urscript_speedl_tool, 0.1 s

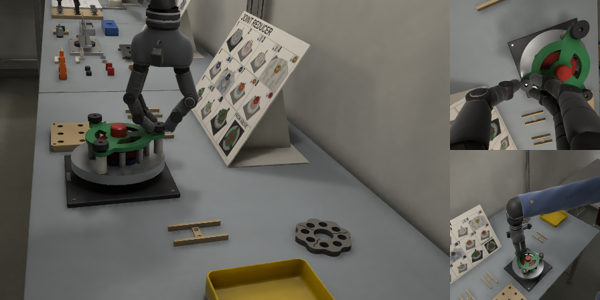R -98 332 857, 0 100 1, -100 0 6, 16, tips 0 -20 176, 15 18 178, -15 18 177. Base. Camera 450, 3 41 91, 100 -8 0

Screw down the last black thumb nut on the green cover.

speedl(in_tool([0.009, -0.001, 0.000, -0.01, 0.03, 1.80]), a=5)
rq_move(253)
set_thumb([0.000, 0.000, 0.000])
set_index([0.000, 0.000, 0.000])
set_middle([0.000, 0.000, 0.000])
set_base([0.000, 0.000, 0.00])
